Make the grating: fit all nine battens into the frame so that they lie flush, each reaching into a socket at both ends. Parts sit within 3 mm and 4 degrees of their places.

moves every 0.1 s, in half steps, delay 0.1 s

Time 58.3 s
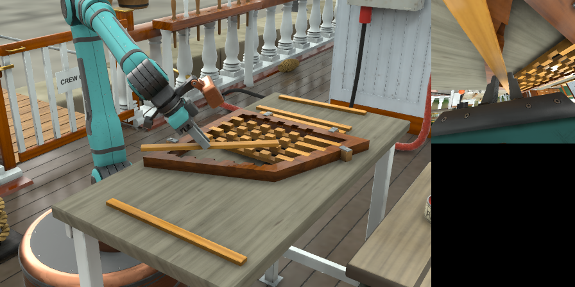C524 R495635562561579510482501598021

R541498576502446499500
R539498574502446499500
R539500574502446499500
R539500574503446500500
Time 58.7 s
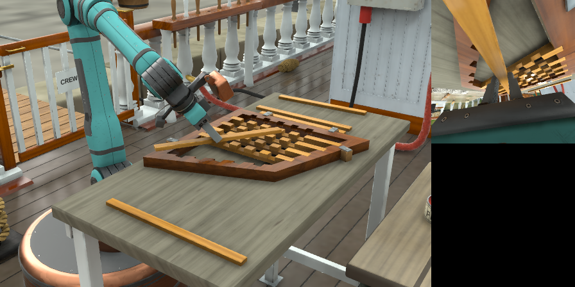C524 R500635572557579525459501591021

R539500574503446500500
R538498573503446500500
R537498571502448499500
R533506567502452499500
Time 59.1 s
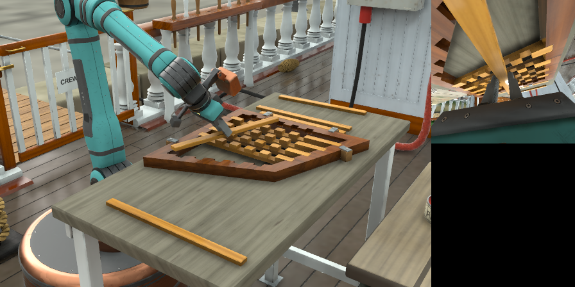C524 R506635583547579540436500577021

R528516558500458500500
R519530541500470500500
R512536524500482500500
R505530512
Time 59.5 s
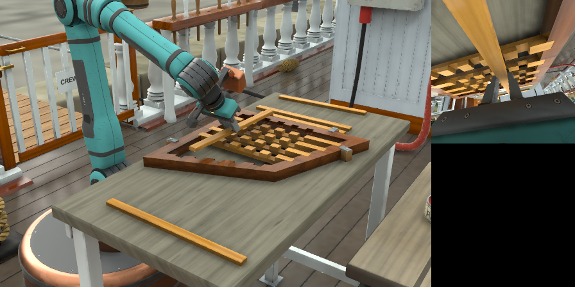C524 R511639591538579549421500561021

R501518504
hold
hold
hold
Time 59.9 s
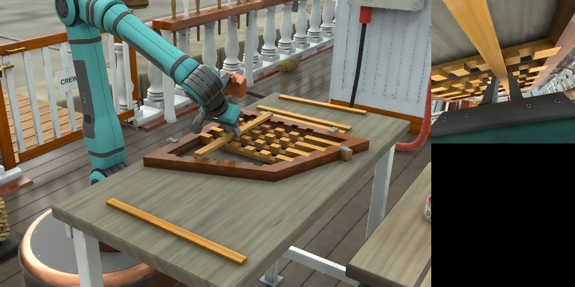C524 R511641592537579550420500560021

hold
hold
R497498500
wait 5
R497498500
hold
hold
R498500501
R498502501
R498504501
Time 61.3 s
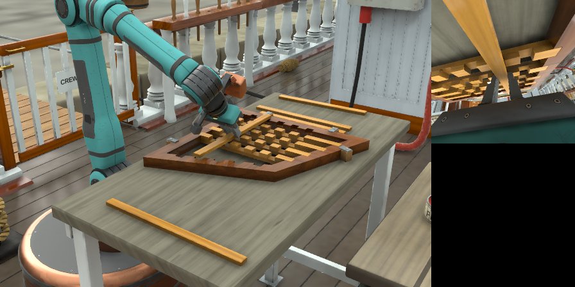C524 R511642592537579550420500560021

R499506498
R499506498
R500506500
R500504503
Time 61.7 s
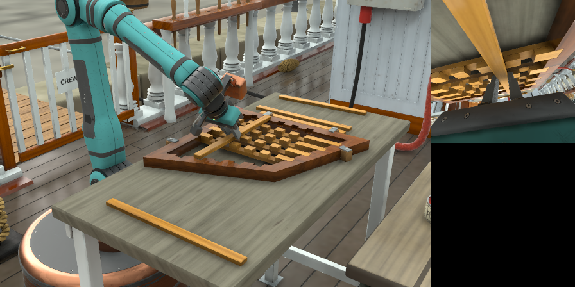C524 R511643591537579550420500560021

R498506504
R497506503
R496506501
R497506500
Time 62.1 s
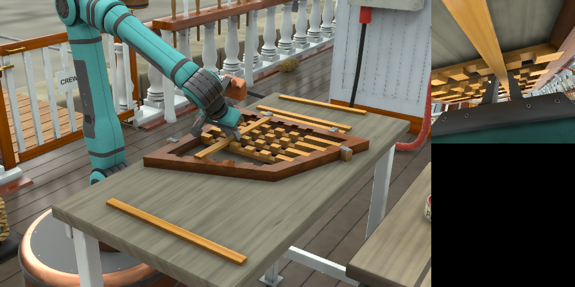C524 R511644592537579550420500560021

R497510500
R497510500502500499500
hold
hold
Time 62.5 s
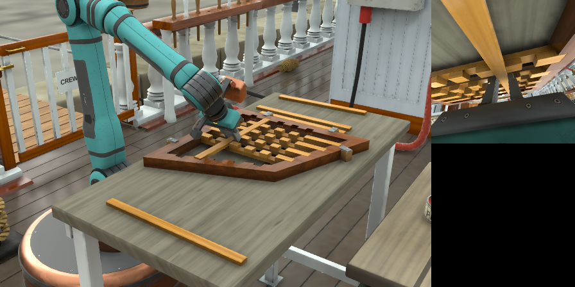C524 R511645592538578550420500560021

hold
R498498501500500500500
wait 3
R498498501500500500512
hold
hold
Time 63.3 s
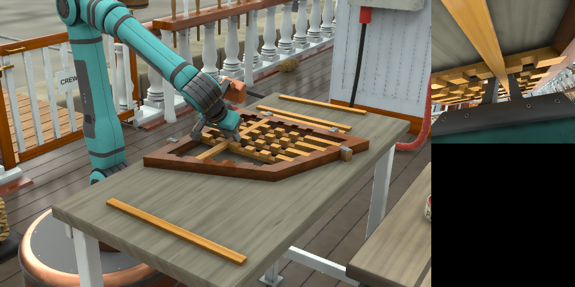C524 R511645592538578550420500560033

hold
R498496501
R497478500497500500500
R498452501
R512440511497510500500
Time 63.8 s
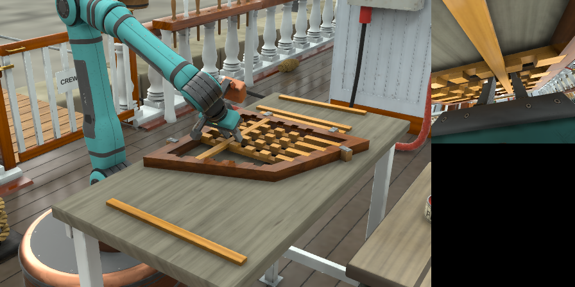C524 R511643592537578550420500560033

R529442522500522500500
R548460535500536500500
R560476543502544499500
R569488547502550499500
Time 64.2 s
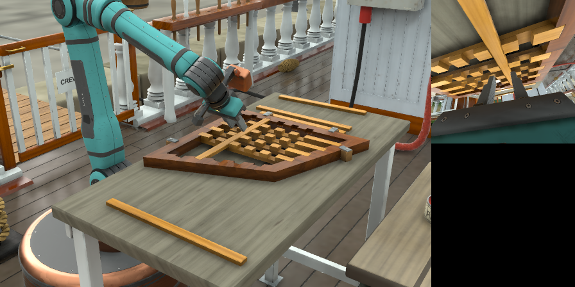C524 R518636596545579543431500572033

R570494548500552497500
R570496548500552497500
R570498548500554497500
R568496550500554497500
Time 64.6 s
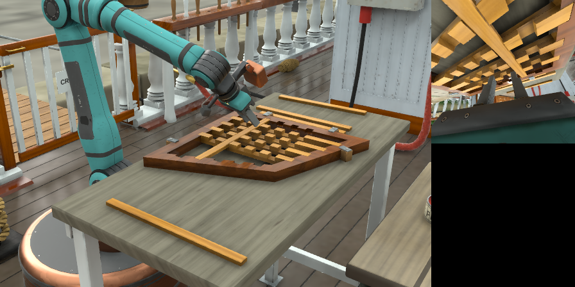C524 R529636603555578529453500588033

R568496550500554497500
R567496548500554497500
R569498547500552497500
R569498547500552497500
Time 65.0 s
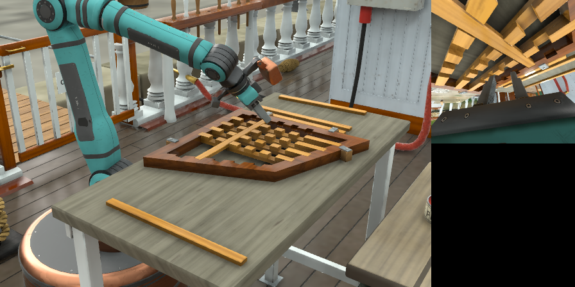C524 R538636609560578515476500597033

R567498548500552497500
R567496548500552497500
R566494549500552497500
R566494549500552497500
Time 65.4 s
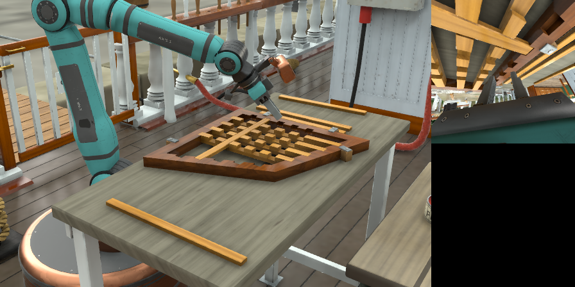C524 R548636616562578498503501600033

R566496549500554497500
R564496548500554497500
R564496548500554497500
R563496546500552497500
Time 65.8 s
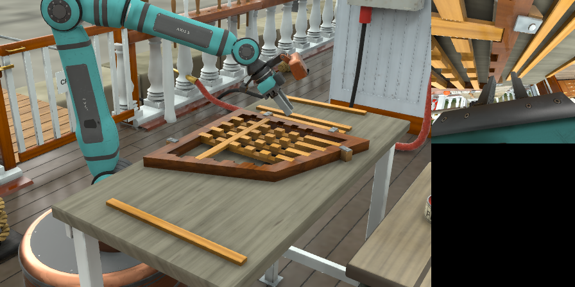C524 R558636623559578481530500595033

R562498545500552497500
R555506543500548497500
R547518536500542497500
R533530527499530498500
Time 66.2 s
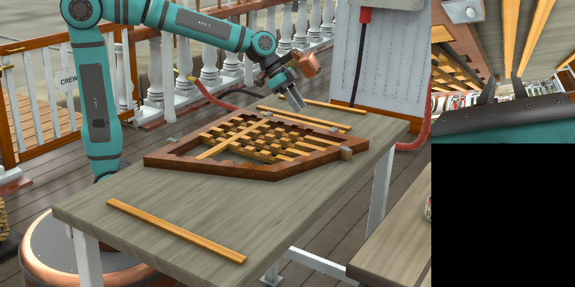C524 R567637630553578466553500585033

R519540516499518498500
R508534506
hold
hold
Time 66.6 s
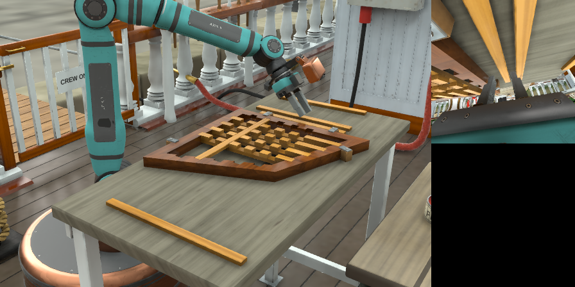C524 R570642632551577462560500580033

R497502500
hold
hold
R497516500
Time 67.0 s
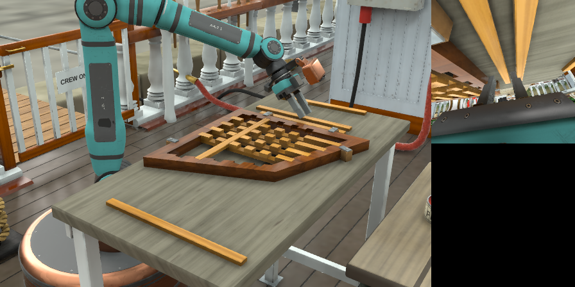C524 R570643632551577462560500580033

R499532498
R499542498
R499540498
R497526500
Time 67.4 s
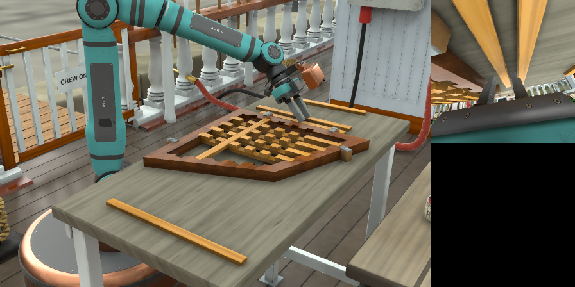C524 R570648632551577462560500580033

hold
hold
R497498500500500500477
hold
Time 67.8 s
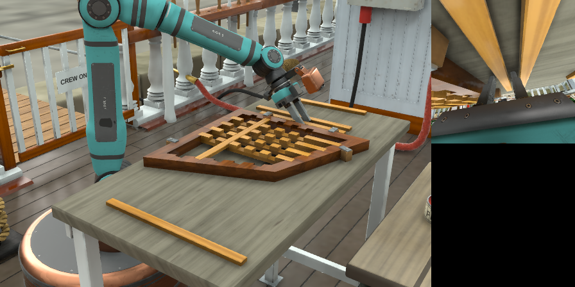C524 R570650632551577462560500580022

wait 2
R499494498
R499470498
R497442497500498500500
R495418488500492500500
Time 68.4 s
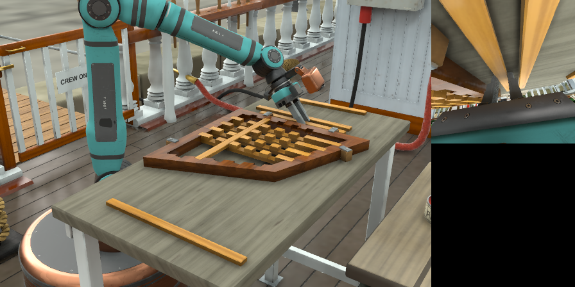C524 R570649632551577462560500580021

R492410478500482500500
R487428463500468500500
R483454452502458499500
R482478445502452499500
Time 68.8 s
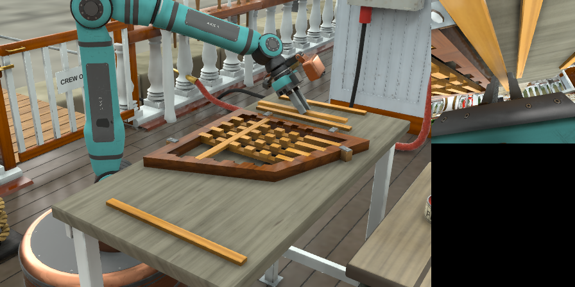C524 R569637629554577467551501586021

R481490440502448499500
R479496439499448498500
R478496437499446498500
R477496439499448498500
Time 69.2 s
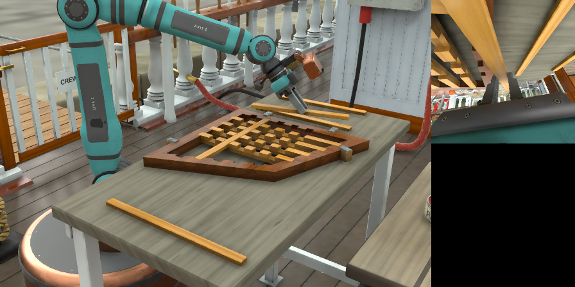C524 R566636619561578485524500597021

R477496439499448498500
R478496440500448500500
R476496441500446500500
R476496441500446500500
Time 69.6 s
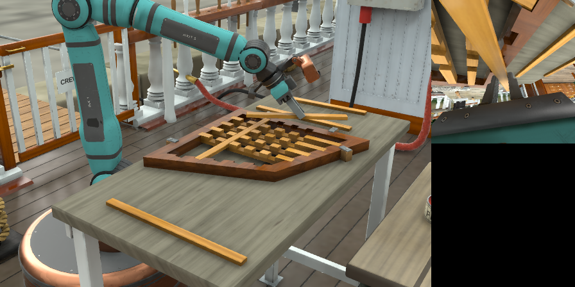C524 R563636611563578500500500600021

R476496441499446498500
R475496440500446497500
R475496440500446497500
R472498440500446500500
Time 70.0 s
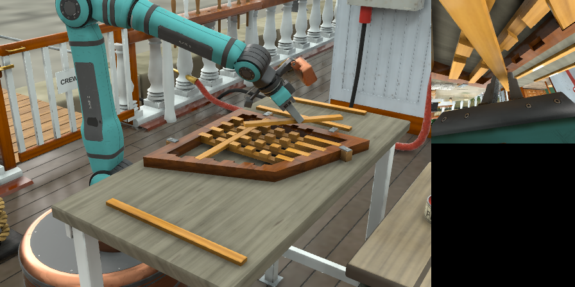C524 R559635602561577517473500596021

R474496441500446500500
R472496440500446500500
R472496440500446500500
R472496440500446500500
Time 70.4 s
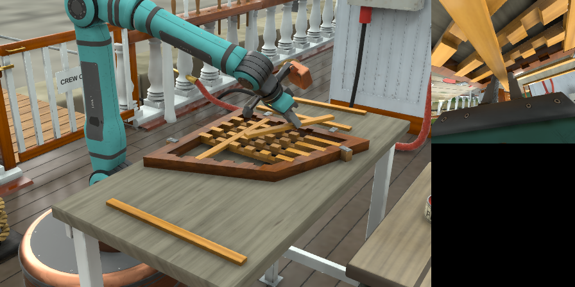C524 R555635593554577534447500585021

R471500441500448500500
R473506447500452500500
R475516453500458500500
R483528467500470500500
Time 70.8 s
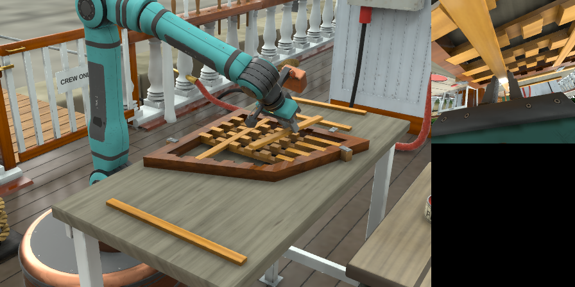C524 R551636584544577547427500568021

R489538481
R494530492
R496520498
R498506501498498501500
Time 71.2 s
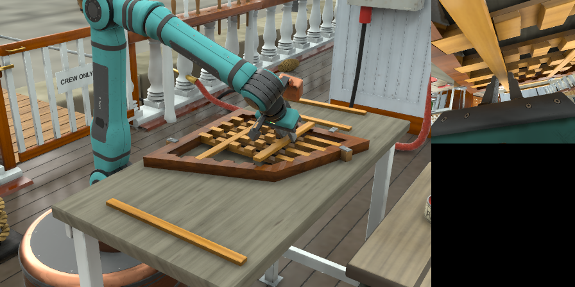C524 R549641580539577551420500560021

hold
hold
R498498501500500500500
hold
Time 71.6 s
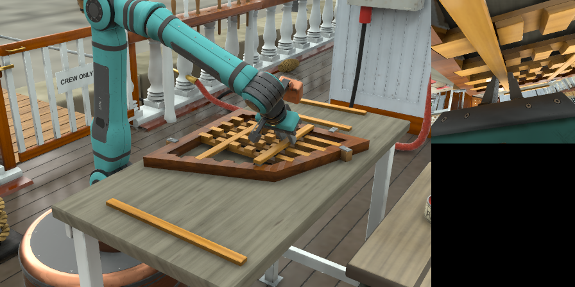C524 R549642580538577551420500559021

hold
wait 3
R498502504
R497504503
R498506501
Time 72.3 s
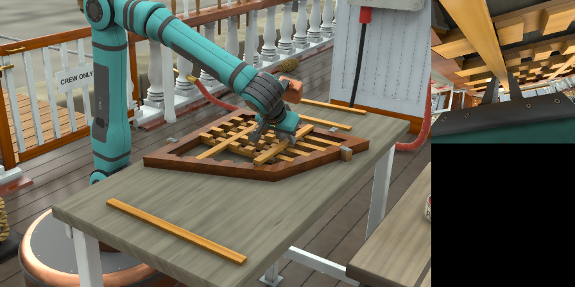C524 R549642580538577551420500560021

R498506501
R501506502
R500504503
R498504504502500499500
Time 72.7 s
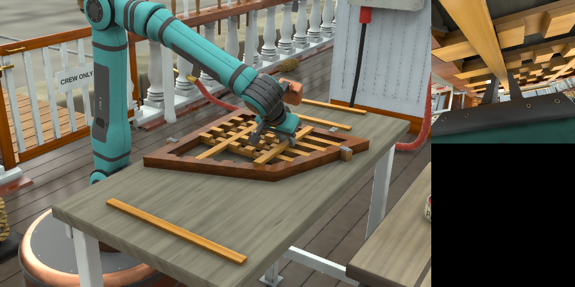C524 R550643580538577551420500560021

R495504504
R496506501
R496508501
R497510500
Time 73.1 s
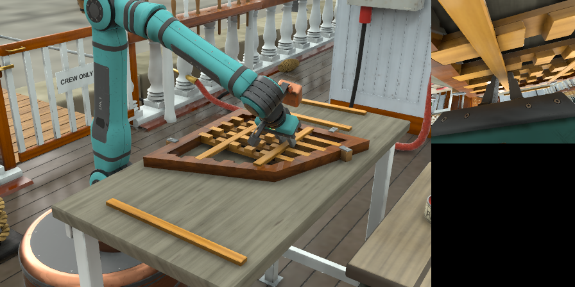C524 R549645580538577551420500560021

R498510501
hold
hold
hold
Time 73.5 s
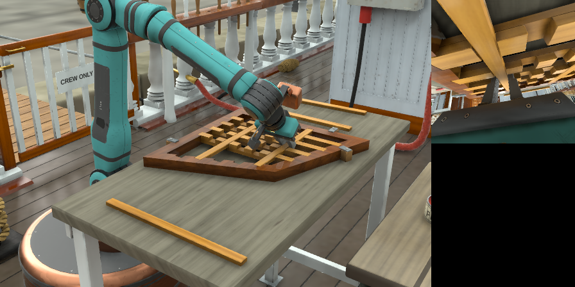C524 R549645580539576552420500560021

R498498501500500500500
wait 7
R498498501500500500512
hold
hold
R498480501497500500500
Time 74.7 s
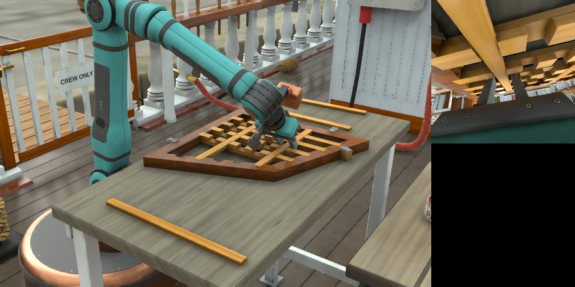C524 R549646580539576552420500560033

R498456501
R502440514497508500500
R506438532500520500507
R511454553500534500500
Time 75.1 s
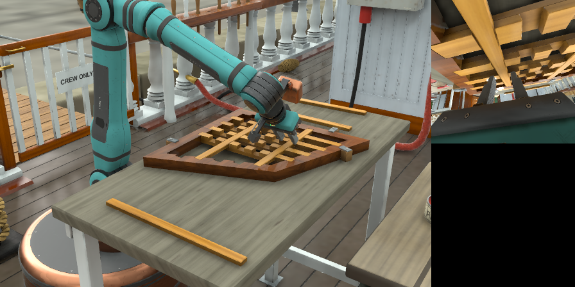C524 R550638582541577549423500563040

R517472569500544500500
R519486578500548500500
R522494581500552500500
R522496581500552500500
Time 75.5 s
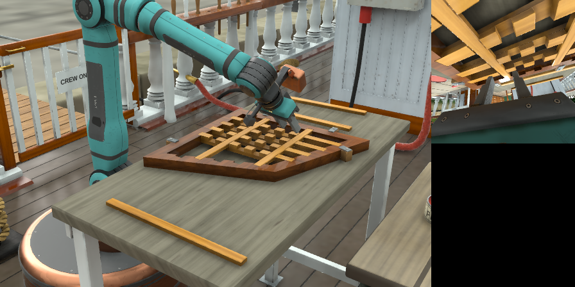C524 R553636592550577540438500578040

R519496581499552498500
R519498581500552497500
R519496581500552497500
R519496581500552497500
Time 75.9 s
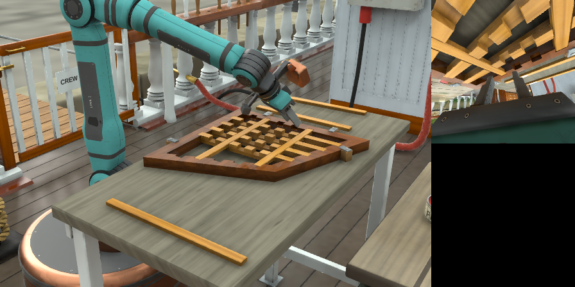C524 R557636606560577522465500594040

R518496579500552500500
R516498581500552500500
R515496579500554500500
R515496579500552497500
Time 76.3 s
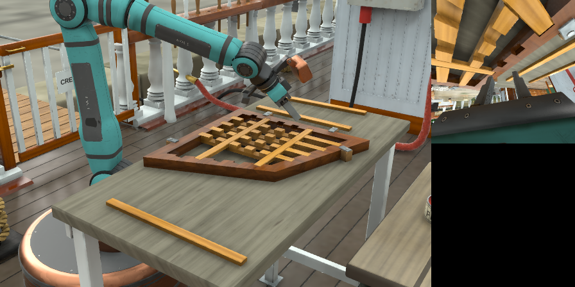C524 R559636616562578507488500599040

R515496579500552497500
R515496579500552497500
R515496579502552499500
R515496579500552497500
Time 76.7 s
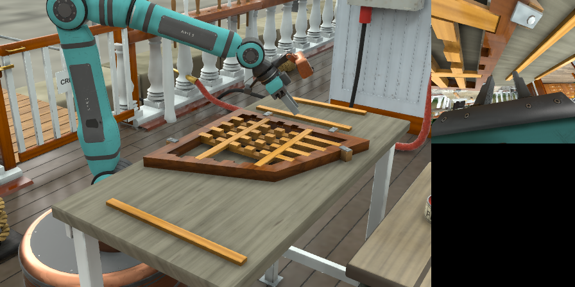C524 R562636629562578488518500598040

R514496578500552497500
R514496578500552497500
R514496578500552497500
R511502572502550499500
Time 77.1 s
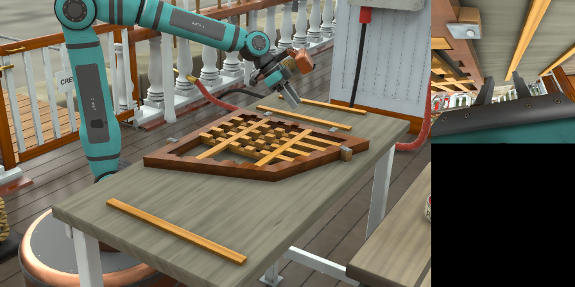C524 R564636641557577472543500590040

R510514565500544500500
R506526550500534500500
R503538531500522500500
R500536516
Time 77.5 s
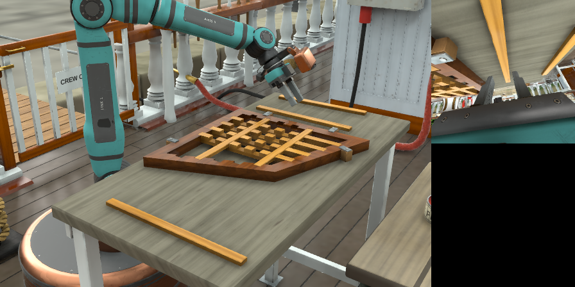C524 R566639648552577463558500581040

R498526504
hold
hold
hold
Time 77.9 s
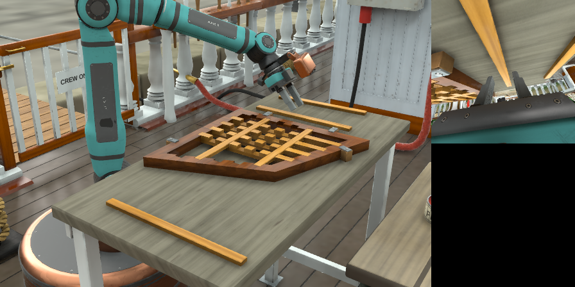C524 R566643649551577462560500580040

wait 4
R499496498
hold
hold
R499514498
R497532500
R497542500
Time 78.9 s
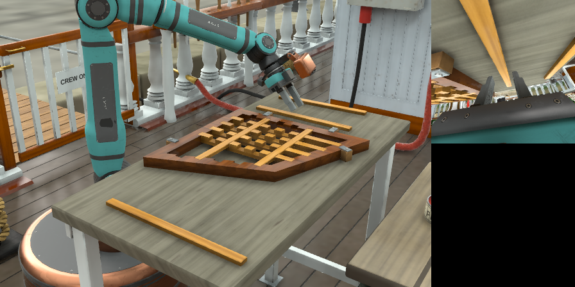C524 R566644649551577462560500580040

R497540500
R497526500
hold
hold
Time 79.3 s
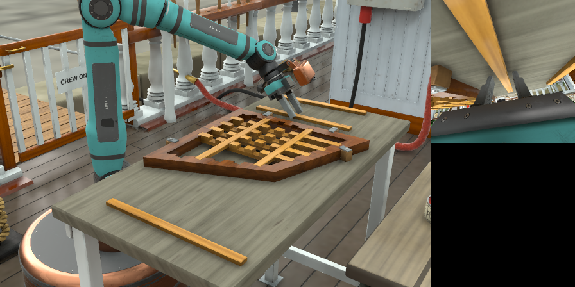C524 R566650649551577462560500580040

R499500498500500500470
hold
hold
hold
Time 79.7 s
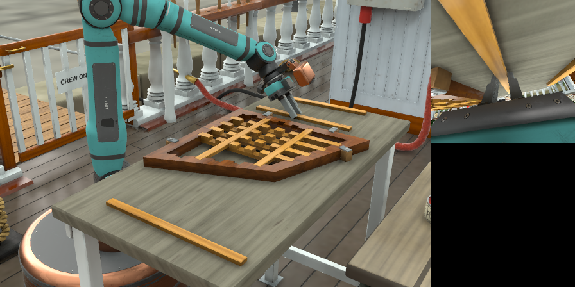C524 R566650649551577462560500580021

R499492498
R499470498
R497442497500498500500
R488416486500492500500
R480408473500482500500
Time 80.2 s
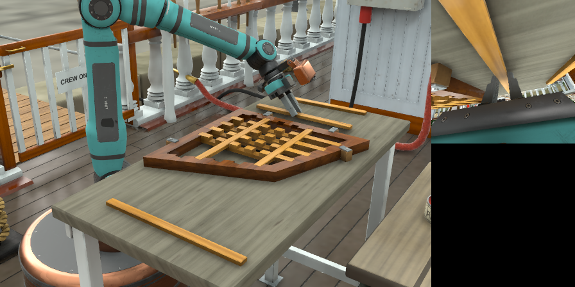C524 R566646649551577462559500581021

R470426452502468499500
R461454439500458497500
R455480428500452497500
R452492425499448498500
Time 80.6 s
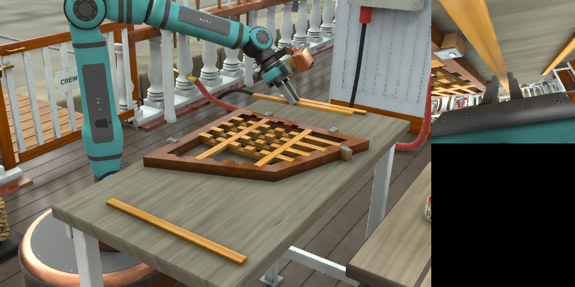C524 R562636642556577471546500589021

R451496424500448500500
R450496422500448500500
R450496422500448500500
R449496425499448498500
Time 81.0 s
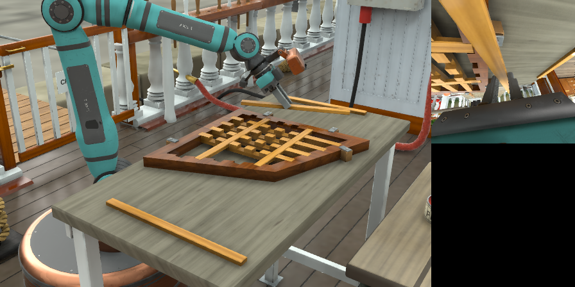C524 R554636631562578487520500598021

R451496426499448498500
R452496428499450498500
R449496428499450498500
R449496428499448498500
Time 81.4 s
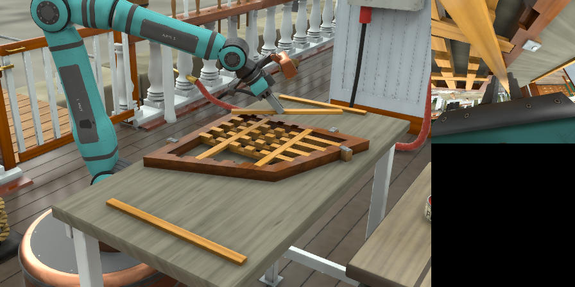C524 R546636618563577506491500600021

R448496426499446498500
R447494425499446498500
R447496425500446500500
R444496424500446500500
